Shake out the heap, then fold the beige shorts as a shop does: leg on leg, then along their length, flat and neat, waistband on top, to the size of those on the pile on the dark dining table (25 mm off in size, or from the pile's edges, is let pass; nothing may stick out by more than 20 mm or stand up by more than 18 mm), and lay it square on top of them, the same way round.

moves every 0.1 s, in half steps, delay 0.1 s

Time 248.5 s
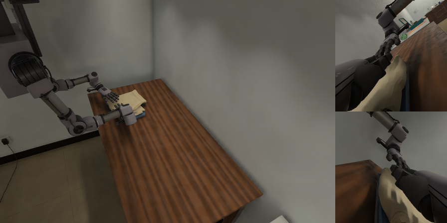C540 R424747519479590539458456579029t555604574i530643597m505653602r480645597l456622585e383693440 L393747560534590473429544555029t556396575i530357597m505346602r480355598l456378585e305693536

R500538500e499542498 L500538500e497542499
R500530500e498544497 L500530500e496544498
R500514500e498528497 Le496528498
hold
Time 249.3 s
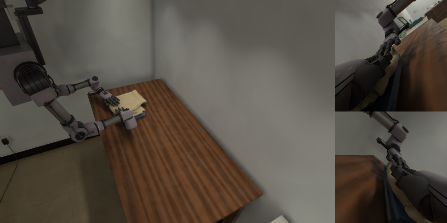C540 R424754519479590539458456579029t555604574i530643597m505653602r480645597l456622585e383701439 L393754560534590473429544555029t556396575i530357597m505346602r480355598l456378585e305701536

R499512498 L499512498
R499514498 L500514500
R500514500 L498512501
R500514500 L498512501
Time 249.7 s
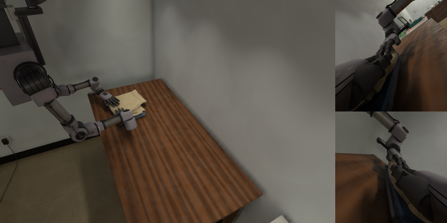C540 R424756518479590539458456579030t555604574i530643597m505653602r480645597l456622585e383701440 L392756560534590473429544555029t556396575i530357597m505346602r480355598l456378585e305701536

R497514499 L497512499
L499508498
R499504498 L500504500
Li500500501
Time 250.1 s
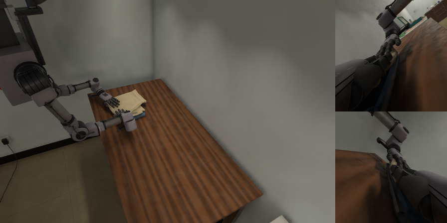C540 R424758519479590539458456579030t555604574i530644597m505654601r480645597l456622585e384701440 L392758560534590473429544555030t556396575i530357596m505346602r480355597l456378585e305701536

hold
L499502498500498500500
R499504498
L500502500500500500500
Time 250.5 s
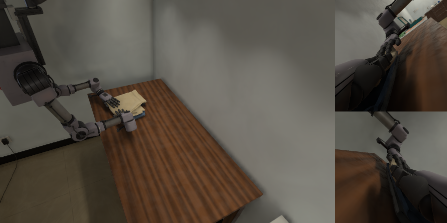C540 R424758519479590539458456579030t555604574i530644597m505654601r480645597l456622585e384701440 L392758560535590473429544555030t556396575i530356596m505346602r480355597l456378585e305701536

Ri500499501 L500502500i500501501
Rr500499501 Lr500501500
hold
Rm500498502 L500504500i500501501
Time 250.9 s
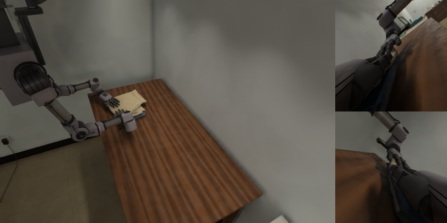C540 R424759518479590539458456579030t555604574i530643597m505654601r480645597l456622585e384701440 L392758560535590473429544555030t556396575i530357597m505346601r480355597l456378585e305701536

Ri500499501
R500504500 Lr500500501
L496500498l500501501
L495502496m500501501
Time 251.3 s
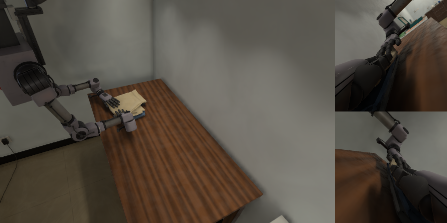C540 R424759518479590539458456579030t555604574i530643597m505654601r480645597l456622585e384701440 L392758560535590473429544555030t556396575i530357597m505346601r480355597l456378585e305701536

Rm500498502 L494504494
Rm500498503 L494502494r500501501
Rr500499501l500499501 L492502495i500501501
L491504494
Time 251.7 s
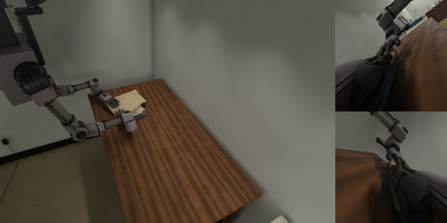C540 R424759518479590539457455579030t555604574i530643597m505654602r480645597l456622585e384701440 L392758560535590473429544555029t556396575i530357597m505347602r480355598l456378586e304701535

R497504499 L491504494i500501501
L493502493
Rr500499501 L494502494
L494504494
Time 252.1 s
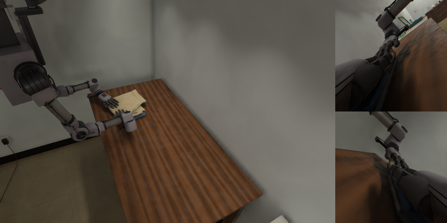C540 R424759519479589539458455579030t555604574i530643597m505654602r480645597l456622585e384701440 L390758559535590473429544555029t556396575i530357597m505347602r480355597l456378585e303702534

hold
Rm500498502 L495502496
hold
hold
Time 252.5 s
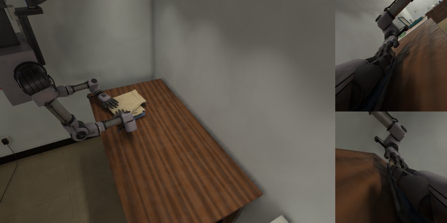C540 R424759519479589540458455579030t555604574i530643597m505653602r480645597l456622585e384701440 L390758558535590473429544555029t556396575i530357597m505347602r480355597l456378585e303702534

Li500500499
Li500500499
R499504498 Ll500500499
R499508498 L497508499l500500499
R499510498 L497510499i500500501l500500501
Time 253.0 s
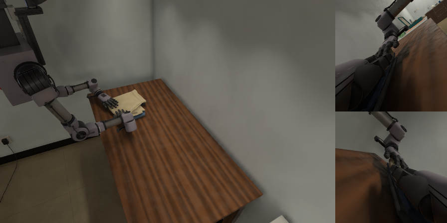C540 R424759519479589540458455579030t555604574i530643597m505653602r480645597l456622585e384701440 L390758558535590473429544555029t556396575i530357596m505347602r480355597l456378585e302702534

R499510498r500499502 L497508499i500501502l500500501
R499510498i500500499 L496508498i500501502m500501502
R499510498i500500499 L498510497
R498512497i500500501l500499501 L496512498l500501501
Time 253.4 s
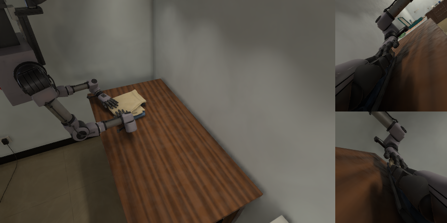C540 R424760519479589540457455578030t555604574i530643597m505654601r480646596l456622585e384700440 L390759558536589473429545555030t556396575i530357597m505346601r480355597l456378585e303702534

R498512497i500500501m500496504 Lr500502502
L496512498i500501502m500501501l500501500
R496512498i500500499m500495505 Ll500501500
Ri500501498m500495506r500497504 L495512496m500502502r500502503l500501500
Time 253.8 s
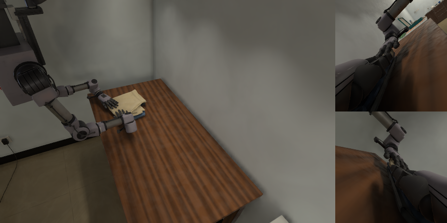C540 R424760519479589541457454578030t555604574i530643598m505655600r480646596l456623584e385700440 L390759558537589473430545555031t556396575i530356596m505345601r480355597l456378586e303702535

R498512497i500501498 Li500502502m500503503l500501499
R498514497i500501498m500494507l501498503 L493512497l500501499
Ri500501498r500497503 Lm500503503l500500498
Ri500501497m500493508 L493514497r500503503l500500497
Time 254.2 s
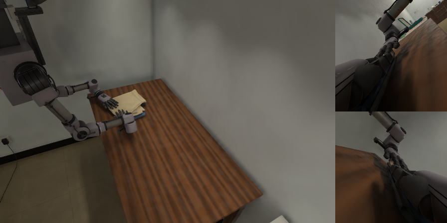C540 R424761519479588542457453577030t555604574i530643598m505655600r480647596l455623584e385700440 L390759558537589473430546555030t556396575i530356597m505346601r480355597l456378586e303702535

Ri500501497r500497503l501497503 Ll500499496
Ri500501496m500493508l501497503 Lm500504504l500498494
Ri500502495m500493508r500497502 Li500502502l500499497
Ri500503493r500498501 Li500503502m500505505l499497495
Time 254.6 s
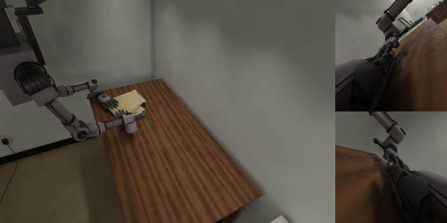C540 R424760519479588542457453577030t555604574i530644596m505654601r480646597l456622585e385700440 L390760558537589473430546555031t556396575i530356596m505345600r480354596l455376580e303702535

Ri500501498m500492508r500499499 L494512499m500505506r501504505l500500501
Ri500499503r500500498 Li500503503l500501503
Ri499497506r500501497 Lr501505505l501502505
Ri500498504r500501496l501497503 Lm500506507r501505506l501502504
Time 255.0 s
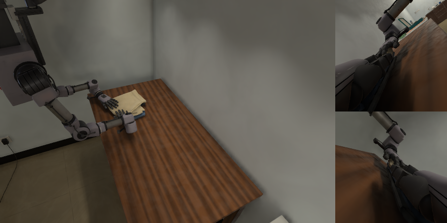C540 R424760519479588542457453577031t555604574i531645593m505654601r480646596l456622585e385700440 L390760558537589473430546555031t556396575i530356595m505345600r480354596l455375579e303702535

Rm500491509r500502495 Li499503504m500506507r501505506l501503504
Rr500502495l501497504 Lm500506507r501506506
Ri500499501m500490510r500499499 Lm500507507l501502504
Rm500490511r500497504 Lm500507507
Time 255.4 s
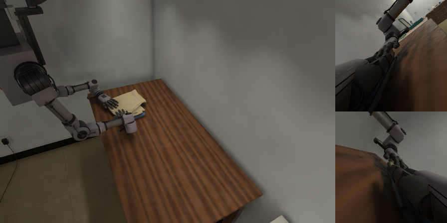C540 R424761519479588542457453577031t555604574i530644596m505655600r479648591l456623584e385700440 L390760558537589473430546555030t556396575i530357596m505346601r480355597l455377583e303702535

Rr500497506 Lr501505506l501502504
Ri500499502m500489512r500498505 Li500503503m500506507l501502502
R495514496r500498504l501496505 Lm500506507l500501501
Rr500497504 Ll501502502
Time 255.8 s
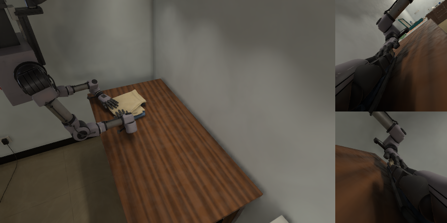C540 R424761519479588542457453577031t555604574i530644596m505655600r480647594l456623585e385700440 L390760558537589473430546555029t556396575i530357597m505346601r480355597l456377585e303702535

Ri500499500m500489512r500496504 Ll501503503
Ri500500499m500488512r500496505
Ri500501498
Ri500501499 Li500502503
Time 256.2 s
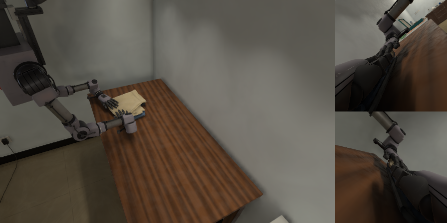C540 R424760519479588542457453577030t555604574i530642598m505654601r480646596l456622586e385700440 L390760558538588473431547555029t556396575i530357597m505346602r480355598l456378585e303702535

Ri500501497 Ll501502503
Ri500501497r500496504l501497503
Ri500501496
R497516495i500501496 Lm500507507
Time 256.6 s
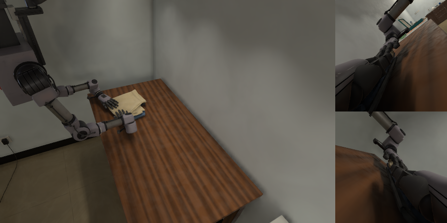C540 R424760519479588543457452577029t555604574i530642598m505654602r480645597l456622586e385700440 L390760558538588473431547555029t556396575i530357597m505346602r480355598l456378585e303702535

R497508495i500502494 L493506497
R494494494487502499500i500500499m500488511 L493494497501500509500
R494476494486502500500i500499503l501497502 L493476497502500511500m500506506
R495454496487502501500m500490509r500497503 L494454499502498511500i500501501r500503503
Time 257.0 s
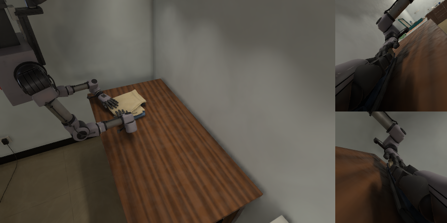C540 R424759519479589541457454578029t555604574i531644593m505652604r480644598l456621587e384701440 L390759558536589473430546555028t556396575i530358599m505348604r480357599l456379586e303702534

R497440499486508500500i500498504m500494505r500500501l500500499 L499440498503494512500i500499498m500502502r500501501l500501500
R501436502481516496500i500500501r500502498l499503498 L504434502507486515500i500498497m500497497r500497497l500499498
R504436502480520494500m500507494r500503497l499503498 L504436507509480518500m500495494r500496496l500498497
R508438502480520494500m500508493r500502497 L502438511508478521500m500495495r500497496
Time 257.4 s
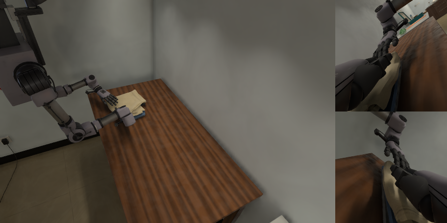C540 R424746518484594531463465586024t555604574i530643597m505643612r480643600l456621586e376703439 L389746559529593479422536551027t556396575i530358598m505351606r480358601l456380587e301703528

R515438502479520492500m500508493r500503496l500501499 L504440514508480521500m500497497r500498498
R518440503477520493500m500505495 L505442518510480520500
R522440500477522493500 L504442521510480520500
R526440500479522492500 L503440524511478521500
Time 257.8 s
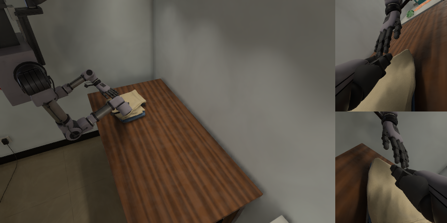C540 R427733518492598517476481595029t555604574i530643597m505653603r480642601l456622585e372702447 L389733562517598489410520540029t556396575i530357597m505347602r480355597l456378585e308702522

R531442499480520494500r500503497 L504442528511478521500r500499499
R535444499478520495500 L506444532510480520500r500499498
R532450498480518494500r500503497 L506450532509482518500
R526464500484514494500r500502497 L504464526507486515500
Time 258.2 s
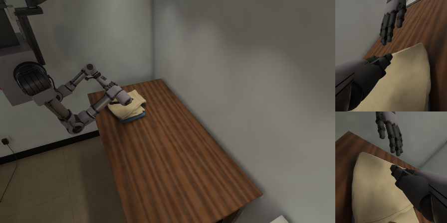C540 R434721517498600503492497600030t555604574i530643597m505653602r480645598l456622585e375699457 L390720569504600498403504526029t556396575i530357597m505347602r480355598l456378585e319700521

R516478499491510496500 L501478516504492510500r500499498
R506492498494504499500
Rr500501498 L500500500501500502500
hold
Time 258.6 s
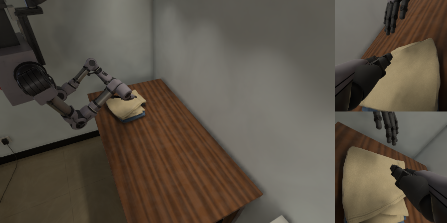C540 R437716516500600496498504600030t555604574i530643597m505653602r480644599l456622585e376698460 L390716572498600500402498521029t556396575i530357597m505347602r480357600l456378585e322698522

Lr500497497
R505502508503500501500 L504502507499498498500
R514508522507504500500r500503497 L515508519500496496500r500497497
R524512534509506499500 L526512533499494491500r500498497
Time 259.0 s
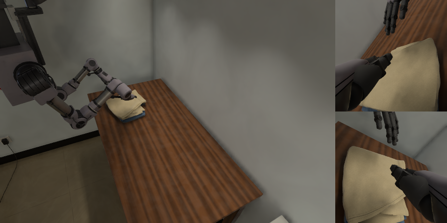C540 R438717517500600498498502600030t555604574i530643597m505653602r480642601l456622585e377698460 L391717573498600500402498520029t556396575i530357597m505347602r480355598l456378585e322698524

R531516544511508498500r500503496 L534516542500490488500
R533518552513510499500r500502497 L537518547499488487500
R534520554515510498500r500500499 L540520548499488487500r500499498
R534518554515510498500r500499501 L540520548500490486500r500499498
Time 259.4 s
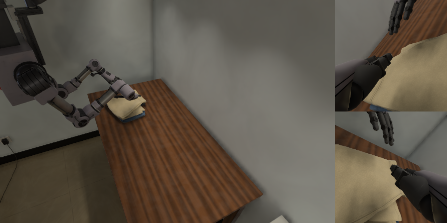C540 R444720526500600504503496600030t555604574i530643597m505653602r480645597l456622585e379696462 L397720580505600499401505514029t556396575i530357597m505347602r480356599l456378585e322698530

R536518553515510498500r500499501 L540518548500490486500r500498497
R536518553515510498500 L540518548500490486500r500498497
R534518554515510498500 L538520549500488486500
R531518549513510499500 L535518544500490486500
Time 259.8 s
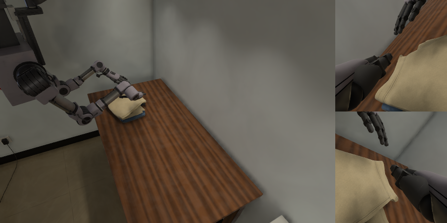C540 R452724539502599516511484598030t555604574i530643597m505653602r480645597l456622585e385693467 L408724592516599499401516505029t556396575i530357597m505347602r480358601l456378585e323695539

R525516539512508500500 L530514536500492488500
R516510525509506499500 L520510523500494493500
R509504511 L509504511
hold
